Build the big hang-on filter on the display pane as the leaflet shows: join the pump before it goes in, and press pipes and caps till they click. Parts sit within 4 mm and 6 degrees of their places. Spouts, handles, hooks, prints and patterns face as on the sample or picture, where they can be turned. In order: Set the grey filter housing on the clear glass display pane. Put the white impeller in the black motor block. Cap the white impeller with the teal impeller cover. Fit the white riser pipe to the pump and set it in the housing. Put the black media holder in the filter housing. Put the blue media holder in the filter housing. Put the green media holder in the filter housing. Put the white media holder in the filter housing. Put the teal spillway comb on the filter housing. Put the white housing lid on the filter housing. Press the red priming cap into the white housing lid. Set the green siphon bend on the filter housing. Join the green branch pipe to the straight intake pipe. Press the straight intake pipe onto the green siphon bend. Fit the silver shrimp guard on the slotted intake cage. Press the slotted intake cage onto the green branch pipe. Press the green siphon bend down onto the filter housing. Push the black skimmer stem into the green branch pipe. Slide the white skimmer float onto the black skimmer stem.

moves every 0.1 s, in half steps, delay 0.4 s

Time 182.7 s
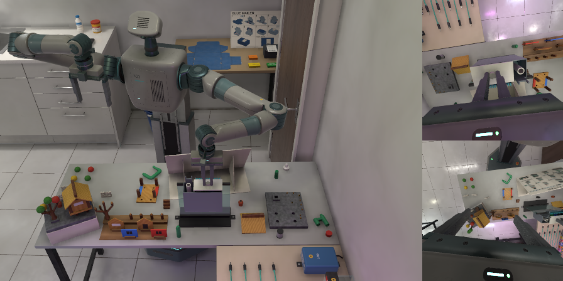C540 R369730590500600500597500474128e294678626 L489804539500600501400500500019e560745583

hold
L499498504
L497500505
L497504505
L497506505
L497510505
L497510505
L499510504
L499508502
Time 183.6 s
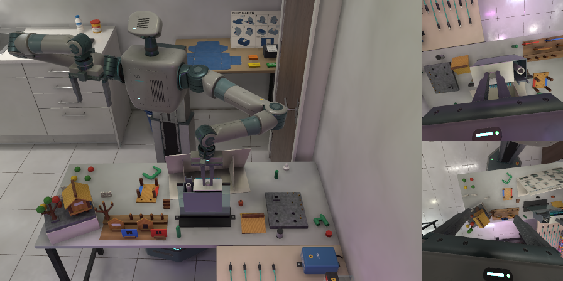C540 R369730590500600500597500474128e294678626 L489804539500600501400500500019e560745583

hold
L499502502
hold
hold
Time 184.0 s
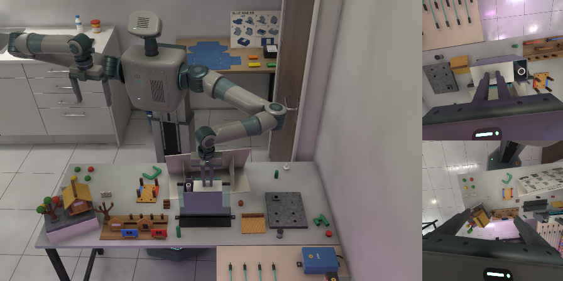C540 R369730590500600500597500474128e294678626 L488806539500600501400500500019e560745583

L499510502
L499518504
L499526504
L499532504
L499532504
hold
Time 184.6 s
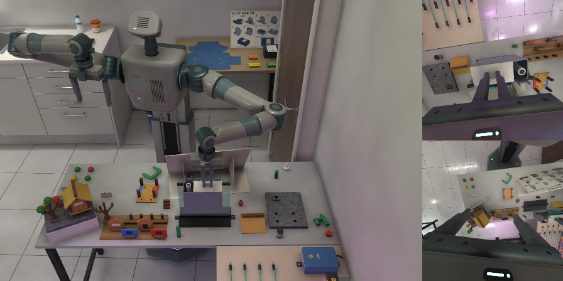C540 R369730590500600500597500474128e294678626 L488806539500600501400500500019e560746583

L499522504
L499510504
L499502504
L499496504502500501500
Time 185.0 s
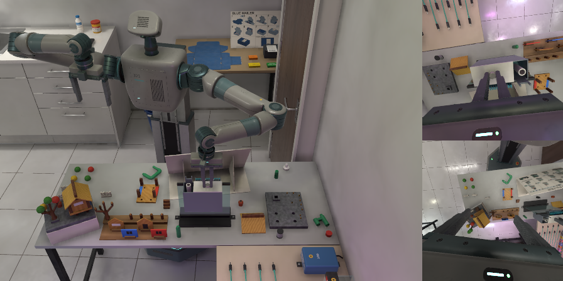C540 R369730590500600500597500474128e294678626 L488807539500600499400500500019e560746583

L499494504
hold
hold
hold
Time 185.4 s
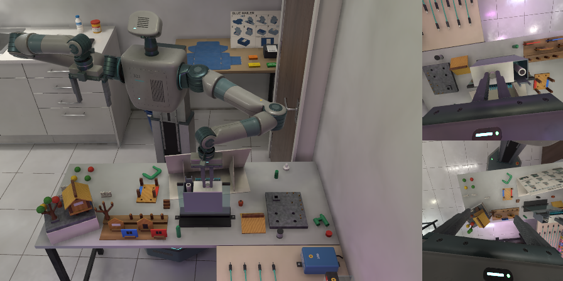C540 R369731590500600500597500474128e294679626 L488807539500600500400500500019e560746583

hold
L499494504500500500516
hold
hold
hold
